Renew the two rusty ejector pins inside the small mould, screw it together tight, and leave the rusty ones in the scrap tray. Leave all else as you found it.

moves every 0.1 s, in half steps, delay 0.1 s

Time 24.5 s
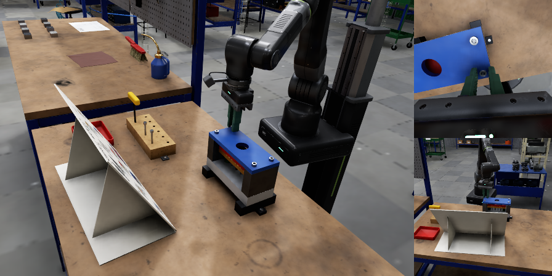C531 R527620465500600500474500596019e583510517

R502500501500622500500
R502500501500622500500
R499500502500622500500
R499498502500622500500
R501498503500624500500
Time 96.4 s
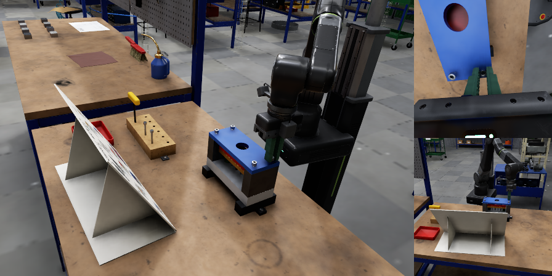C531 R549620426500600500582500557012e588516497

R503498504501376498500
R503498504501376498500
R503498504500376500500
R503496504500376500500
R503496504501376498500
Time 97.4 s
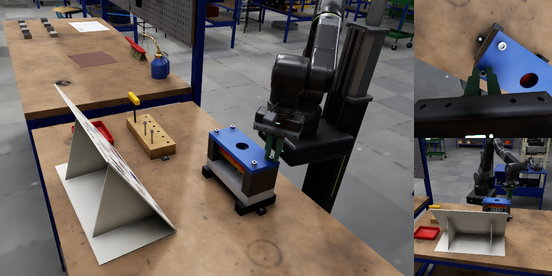C531 R549620426500600500404500529012e588516498

R503494504500376500500
R503494504500376500500
R503494504500376500500
R503494504500376500500
R503494504500376500500
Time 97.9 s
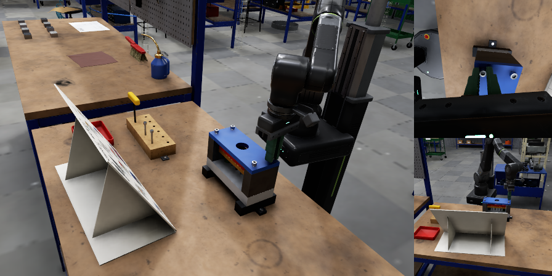C531 R549620426500600500442500419012e588516498

R503494504500378500500
R503494504500378500500
R503492504500376500500
R503494504500384500500
R502498501500426500500
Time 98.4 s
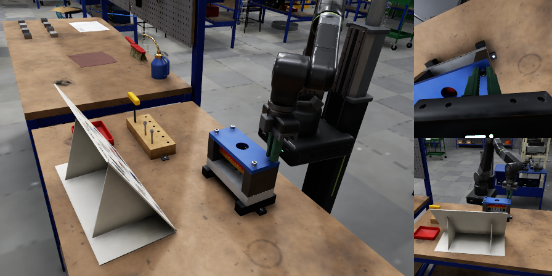C531 R550619426500600500537500407012e588516498

hold
hold
hold
R501498503498500499510
R501498503500500500507
R501498503500500500500
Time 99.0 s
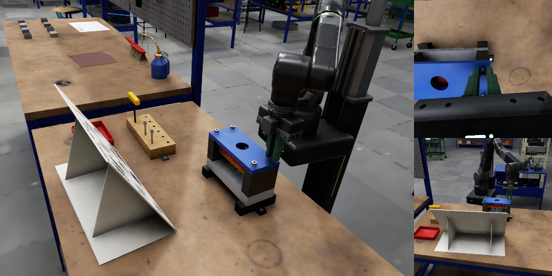C531 R550619426500600500556500417012e589516498

hold
R498490504500516500540
R498472504500542500540
R490464511500566500540
R480472523500580500540
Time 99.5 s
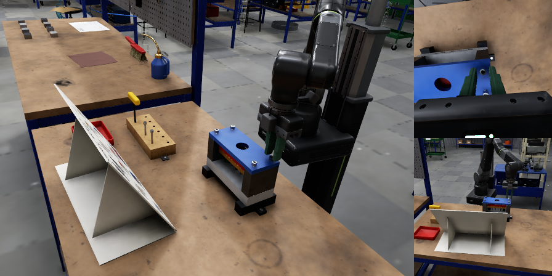C531 R550617426500600500544500410022e589515499

R465484534500592500540
R455494542500604500540
R450498547500610500540
R449500548500612500533
R456498543500602500500
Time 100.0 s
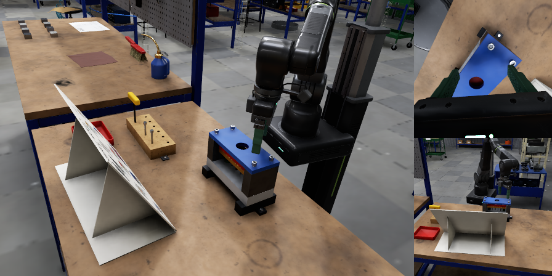C531 R540613435500600500460500408099e586514504

R465498534500580500500
R478498522500550500500
R490498511500522500500
hold
hold
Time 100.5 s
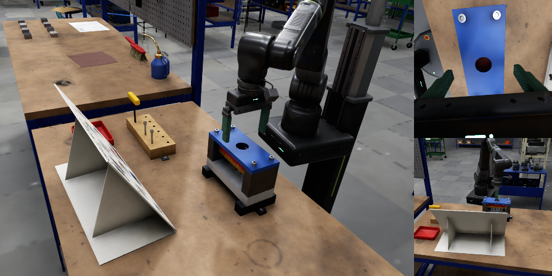C531 R532613442500600500414500449110e584513507

hold
R501514503
R501530503502500501500
R499540502
R499540502
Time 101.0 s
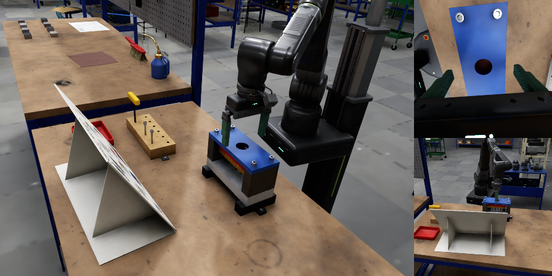C531 R532618442500600501414500449110e583514505

R501532503
R501520503
R501510503
hold
hold
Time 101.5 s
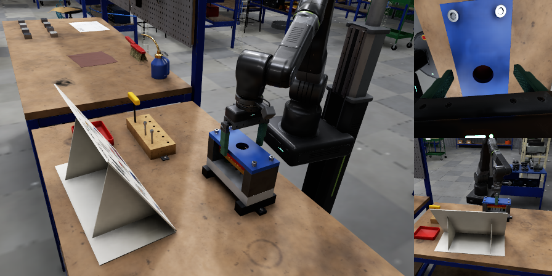C531 R532623442500600501414500449110e581515502

R501498503498500499470
hold
hold
hold
hold
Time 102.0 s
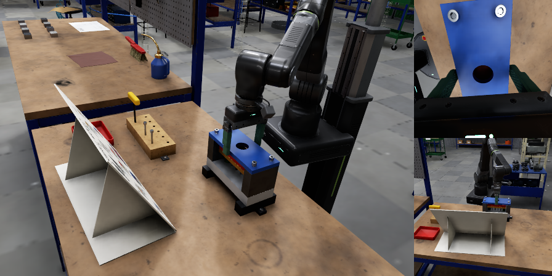C531 R532623442500600500414500449090e581515503

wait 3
R501492503
R501484503
R501478503
R501474503
R501478503
hold
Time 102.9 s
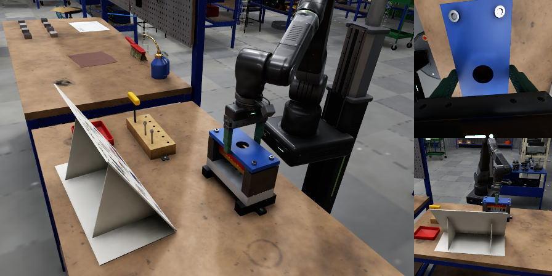C531 R532622442501600500414501449090e582515503

hold
R502468501
R504450496
R513446482499500502500
R524446465
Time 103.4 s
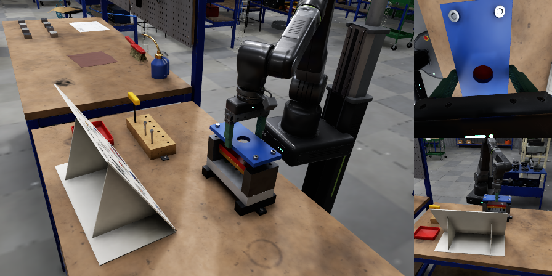C531 R532616441500600500414500449090e583514505

R537464443
R545484426
R552500417
R553498415
R555496416
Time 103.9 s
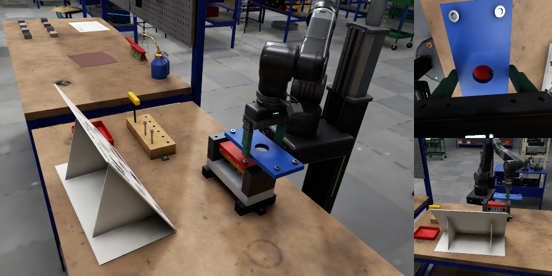C531 R543613423500600501414500449090e586516498

R555496416
R555498416
R553498415
R553500415
R552506418
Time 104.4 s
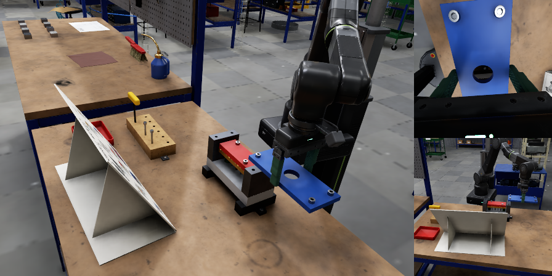C531 R557616399500600501414500449090e590525482

R548520426
R544534435
R535550448
R525564463
R514578480
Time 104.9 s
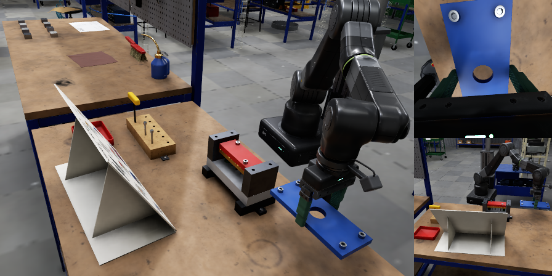C531 R569628381500600500414500449090e594537467

R506586492
R502582501
R501570503
R500548504
R500530504
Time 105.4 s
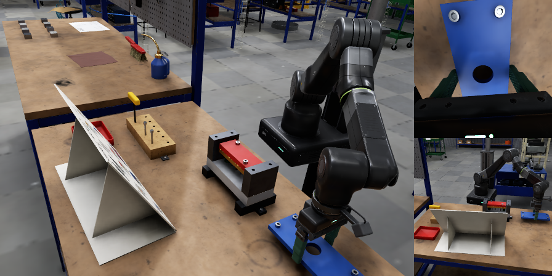C531 R570653379500600500414500449090e594549457

R500514504
R500508504
R501500503
hold
hold
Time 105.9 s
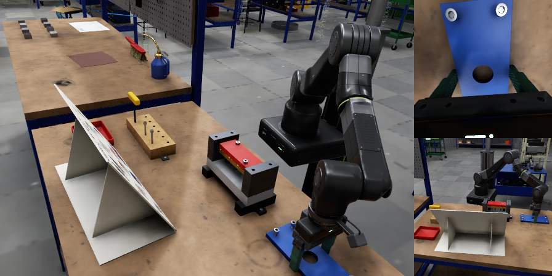C531 R570657379500600500414500449090e594551455

R501502503500500500520
hold
hold
R500502504
hold
hold
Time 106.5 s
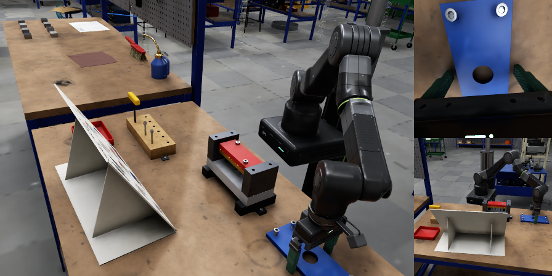C531 R570657379500600500414500449110e594551455

R501488503
R501468503
R499440502500508500460
R498414504500522500460
R497400510500548500460
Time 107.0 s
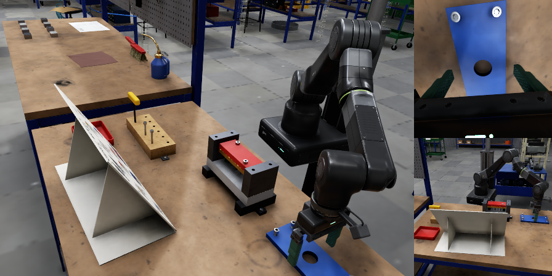C531 R570649379500600500412500452110e594548457

R492398521500580500500
R483406534500598500460
R473422549500600500460
R467440566502602501460
R459456582502606501462
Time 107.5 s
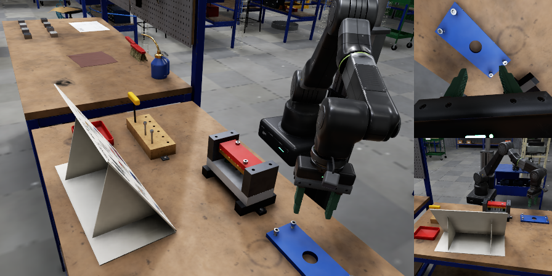C531 R565626387500600500404500527046e593536468

R451470594500612500500
R449482599500614500500
R448488601500616500500
R447488603500618500500
R447488603500618500500
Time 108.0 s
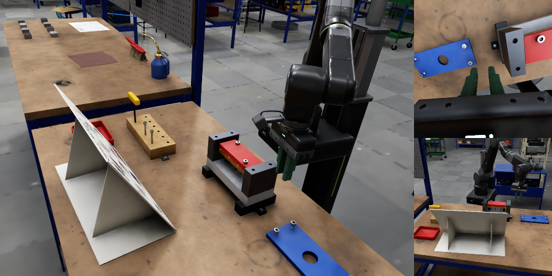C531 R552620412500600500475500597019e589522486

R449488604500618500500
R448488601502618501500
R447488603503618499500
R449490599500614500500
R451490594500606500500
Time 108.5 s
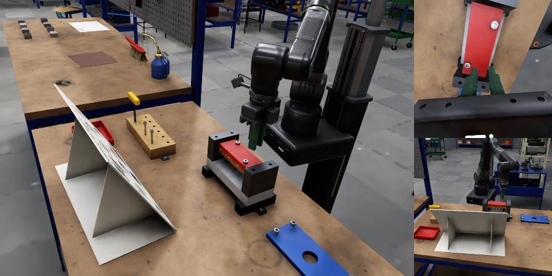C531 R538617439501600500574500567019e585514503

R462490577502588501500
R473494554502562501500
R485496530502536501500
R493498514
hold
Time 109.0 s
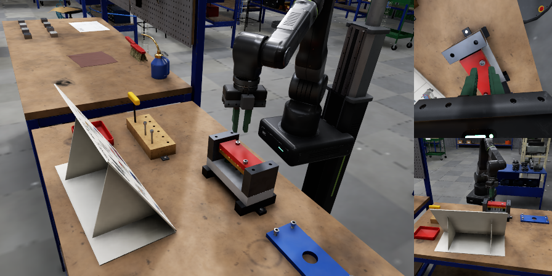C531 R530616454500600500599500513019e584511513

hold
hold
R502514501
R501530503
R501540503
R499538502
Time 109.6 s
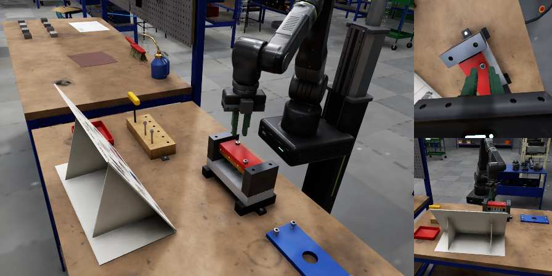C531 R530620454500600501599500514019e583511512

R499532502
R501522503
R501510503
R502502501
hold
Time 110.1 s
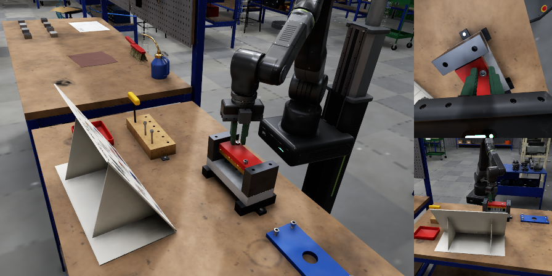C531 R530626454500600501599500514019e581513508

R501498503499502502489
hold
hold
hold
hold
R501500503498500499495
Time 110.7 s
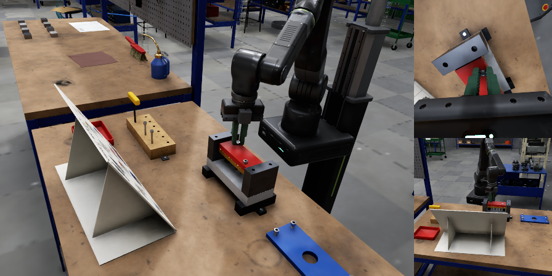C531 R530626454500600500599500513012e582513508

hold
hold
R501500503500450500500
R501500503500400500500
R502500501502378501500
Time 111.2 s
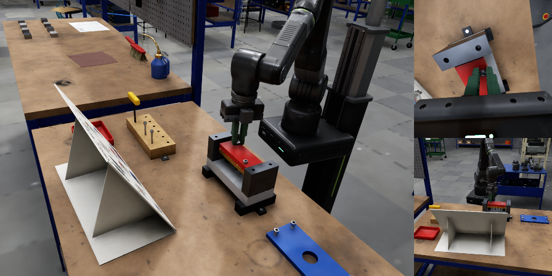C531 R530626454500600500593500536012e582513509

R502500501502378501500
R501500503501378498500
R501500503501378498500
R501500503500378500500
R503500504500378500500
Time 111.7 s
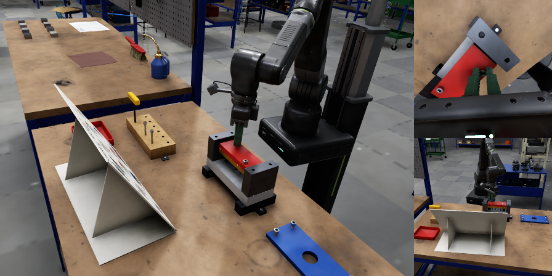C531 R530626454500600500508500600012e581513508

R503500504500378500500
R501500503500378500500
R501500503502378501500
R501500503502378501500
R500500504500378500500
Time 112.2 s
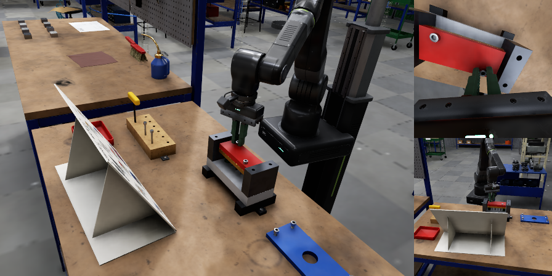C531 R530626454500600500414500550012e582513508

R500500504500378500500
R500500504500378500500
R500500504502376501500
R500500504502378501500
R500500504500378500500
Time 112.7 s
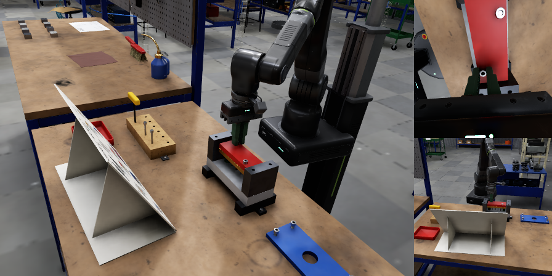C531 R530626454500600500417500444012e582513508

R500500504500378500500
R500500504500378500500
R500500504500378500500
R498500504500386500510
R499500502499426502508
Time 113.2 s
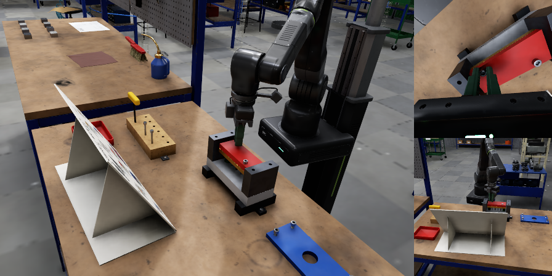C531 R530626454500600500514500401012e581513508

hold
R499500502500496500500
hold
hold
R501498503500508500500
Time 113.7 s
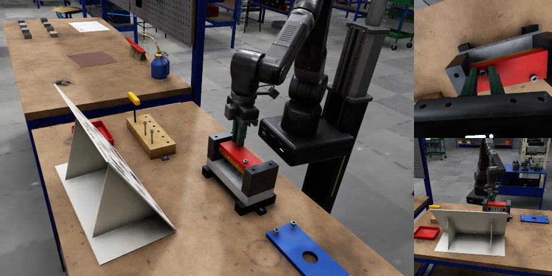C531 R530626454500600500535500406020e581513508

R501498503500550500500
R501498503499596502500
R501498503499618502500
R502498501500622500500
R500500500500622500500
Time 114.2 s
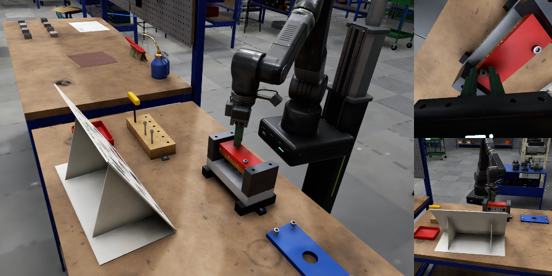C531 R530626454500600500457500410020e582513508

R499500502500622500500
R501498503500622500500
R501498503500622500500
R501500503500622500500
R501500503500622500500
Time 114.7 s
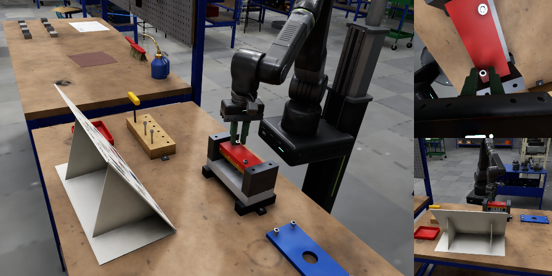C531 R530626454500600500400500499020e581513508

R501498503500622500500
R502498501500622500500
R502498501500622500500
R501500503500622500500
R499500502499622502500
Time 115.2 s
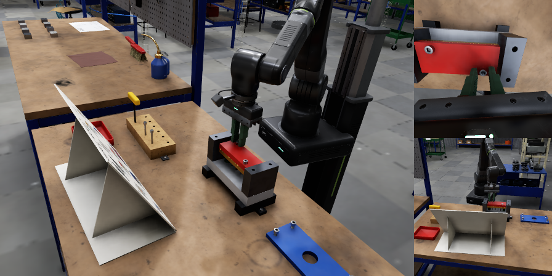C531 R530626454500600501446500584020e581513508

R499500502499622502500
R501498503500622500500
R501498503498622499500
R501498503498622499500
R501498503500622500500
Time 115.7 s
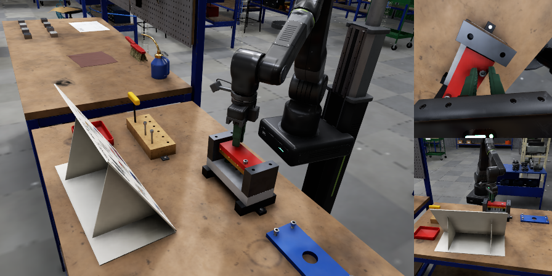C531 R530626454500600500552500585020e581513508

R502500501500622500500
R502500501500614500489
R501500503500574500500
hold
hold
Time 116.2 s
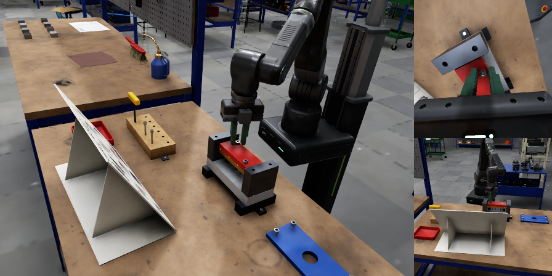C531 R530626454500600500599500513020e581513508

hold
hold
hold
R501498503500500500490
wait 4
R501498503500450500500
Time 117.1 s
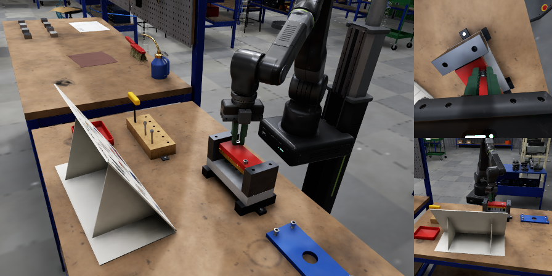C531 R530626454500600500599500513012e581513508

R501498503500400500500
R501498503500380500500
R501498503500380500500
R501498503500378500500
R501498503500378500500
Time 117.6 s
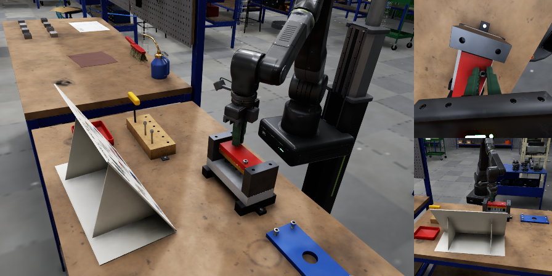C531 R530626454500600500550500586012e581513508

R501498503500378500500
R501498503500378500500
R501498503500378500500
R503498504500378500500
R503498504500378500500
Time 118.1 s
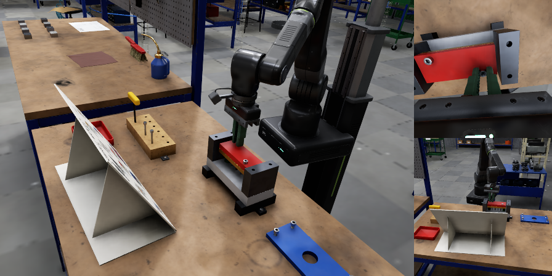C531 R530626454500600500444500583012e581513508

R501498503500378500500
R501498503501378498500
R500498504501378498500
R500498504500378500500
R500498504500378500500
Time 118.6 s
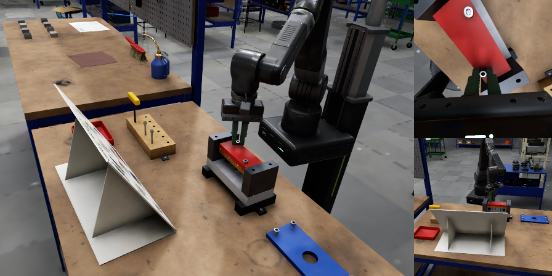C531 R530626454500600500401500486012e581513508

R500498504500378500500
R500498504500378500500
R500498504500376500500
R500498504500376500500
R500498504500378500500
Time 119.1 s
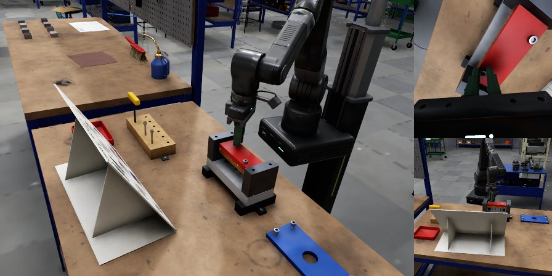C531 R530626454500600500471500404012e582513508

R500498504500386500510
R499498502500428500507
R499498502500474500500
hold
hold
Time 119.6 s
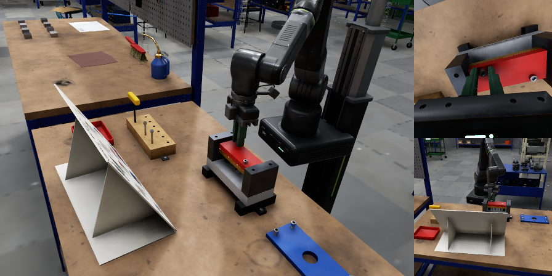C531 R530626454500600500535500406019e581513508

R501498503
R501498503500508500500
R501498503500550500500
R501500503500594500500
R501500503500616500500
R501498503500622500500
